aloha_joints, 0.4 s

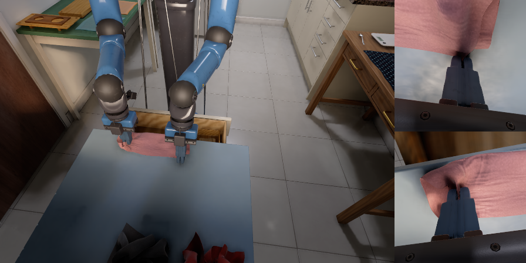R joints -20 7 88 0 -95 19, 461 -81 136, 1 0 -100, 0 100 0, 3. L joints -15 3 91 -4 -76 16, 512 117 136, 32 -1 -95, 0 100 -1, 2. Torso joints 739. Base. Camera 892 199 727, -65 -5 -76, -11 99 3
[-0.262, 0.050, 1.593, -0.078, -1.332, 0.273, 0.02, -0.340, 0.130, 1.532, 0.000, -1.656, 0.337, 0.03, 0.739, 0.000, 0.000, 0.000]

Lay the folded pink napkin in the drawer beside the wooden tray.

[-0.258, 0.040, 1.592, -0.079, -1.329, 0.272, 0.03, -0.341, 0.131, 1.530, 0.000, -1.657, 0.337, 0.04, 0.738, 0.000, 0.000, 0.000]
